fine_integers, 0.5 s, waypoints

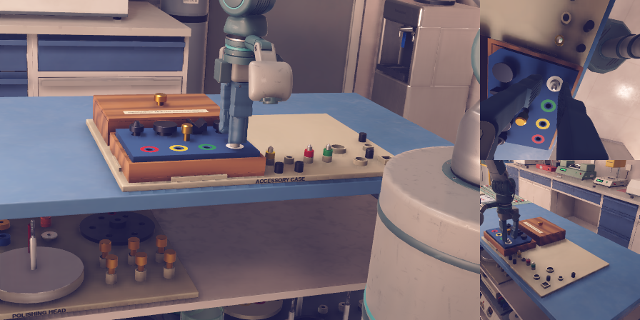R 311 384 78, 0 0 -100, -92 -39 0, 31. Base. Camera -906 343 455, 94 2 -33, 5 -100 8
31101,38359,7801,26209,-17282,-24,3142,0,0,0

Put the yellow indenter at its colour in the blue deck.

33920,33961,9560,26216,-17285,4,3142,-2,5,1
